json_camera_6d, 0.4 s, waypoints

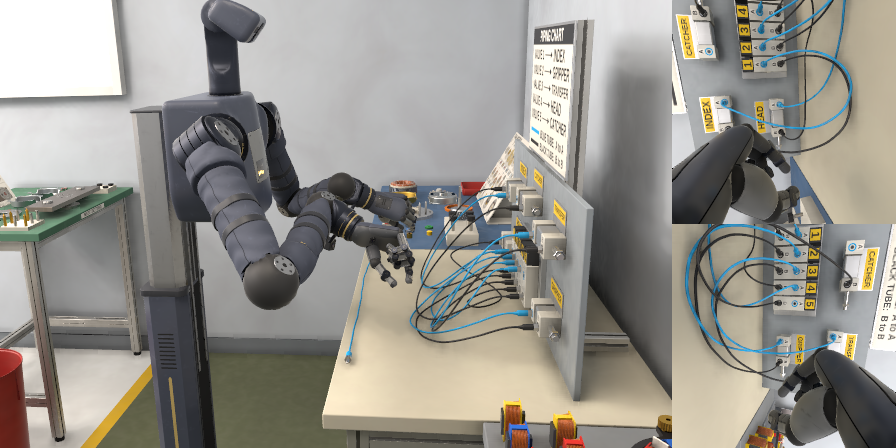R 129 111 1331, 32 79 -53, 94 -18 29, 8, tips 15 30 124, 15 63 126, 6 43 74, -10 40 66, -21 39 60. L 190 9 1793, 49 44 75, -82 -6 57, 8, tips 15 -30 124, 15 -63 126, 6 -44 74, -10 -40 66, -21 -39 59. Base. Camera 604, -3 -97 -26
{"right": {"position": [0.129, 0.111, 1.331], "rotation": [-0.137, 0.587, 0.798, 0.939, -0.180, 0.293], "gripper": 0.008, "thumb": [0.015, 0.030, 0.124], "index": [0.015, 0.063, 0.126], "middle": [0.006, 0.043, 0.074], "ring": [-0.010, 0.040, 0.066], "little": [-0.021, 0.039, 0.060]}, "left": {"position": [0.190, 0.009, 1.793], "rotation": [-0.296, 0.896, -0.331, -0.822, -0.062, 0.566], "gripper": 0.008, "thumb": [0.015, -0.030, 0.124], "index": [0.015, -0.063, 0.126], "middle": [0.006, -0.044, 0.074], "ring": [-0.010, -0.040, 0.066], "little": [-0.021, -0.039, 0.059]}, "base": [0.000, 0.000, 0.000]}

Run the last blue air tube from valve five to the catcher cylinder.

{"right": {"position": [0.058, 0.177, 1.325], "rotation": [0.036, 0.577, 0.816, 0.992, -0.116, 0.039], "gripper": 0.009, "thumb": [0.015, 0.029, 0.124], "index": [0.015, 0.063, 0.126], "middle": [0.006, 0.043, 0.074], "ring": [-0.010, 0.040, 0.066], "little": [-0.021, 0.039, 0.060]}, "left": {"position": [0.141, 0.038, 1.873], "rotation": [-0.166, 0.904, -0.393, -0.923, -0.002, 0.385], "gripper": 0.008, "thumb": [0.015, -0.031, 0.125], "index": [0.016, -0.063, 0.126], "middle": [0.006, -0.044, 0.074], "ring": [-0.010, -0.040, 0.066], "little": [-0.022, -0.039, 0.060]}, "base": [0.000, 0.000, 0.000]}
